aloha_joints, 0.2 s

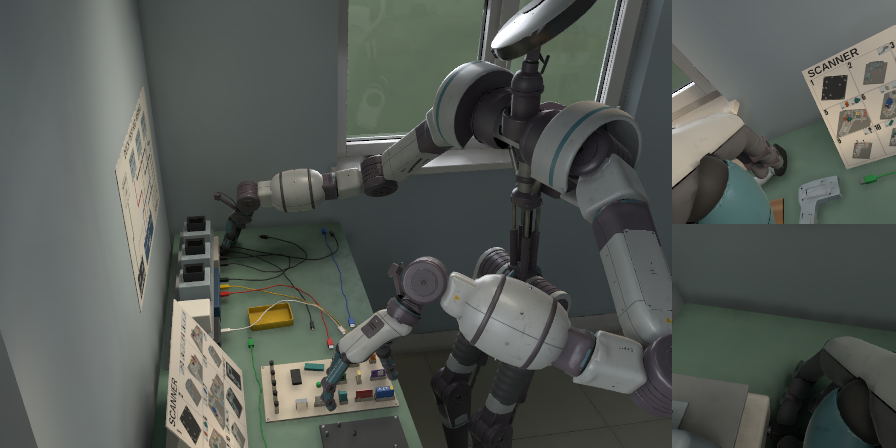R joints 13 44 9 64 24 -68 108, 535 -827 741, 48 15 -86, -42 -83 -37, 0, tips 22 43 132, 31 72 136, 9 55 79. L joints 42 57 -38 123 41 -81 48, 605 274 1052, 0 0 -100, -100 0 0, 119, tips 21 14 152, 30 -130 154, 6 -130 154. Torso joints 569. Base. Camera 1070 1057 1911, -40 -78 -49, -89 46 1
[0.728, 0.995, -0.663, 2.143, 0.707, -1.410, 0.841, 1.00, 0.021, 0.014, 0.152, 0.030, -0.130, 0.154, 0.006, -0.130, 0.154, 0.222, 0.773, 0.161, 1.117, 0.415, -1.179, 1.887, 0.00, 0.022, 0.043, 0.132, 0.031, 0.072, 0.136, 0.009, 0.055, 0.079, 0.569, 0.000, 0.000, 0.000]

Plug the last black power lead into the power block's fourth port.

[0.730, 0.996, -0.662, 2.145, 0.708, -1.411, 0.842, 1.00, 0.021, 0.013, 0.152, 0.030, -0.130, 0.154, 0.006, -0.130, 0.154, 0.174, 0.793, 0.168, 1.149, 0.464, -1.152, 1.830, 0.03, 0.022, 0.040, 0.132, 0.031, 0.074, 0.136, 0.009, 0.055, 0.079, 0.569, 0.000, 0.000, 0.000]
